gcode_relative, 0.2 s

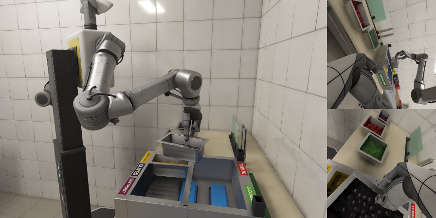R 218 -579 205, -28 -16 -95, 83 45 -32, 0, tips 17 43 134, 25 58 135, 7 57 135, -11 47 60. L 99 -17 214, -55 -80 24, -68 59 43, 104, tips 9 10 133, 25 -112 135, 6 -113 135, -11 -113 131. Base. Camera -319 -1154 490, 58 79 -21, 81 -59 -1

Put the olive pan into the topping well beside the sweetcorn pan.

T1 G91 G1 X-45.8 Y-9.2 Z-1.1 A0.3 B-0.4 C6.4 S0.6
T1 M100 (thumb) -0.9 -0.7 -0.1
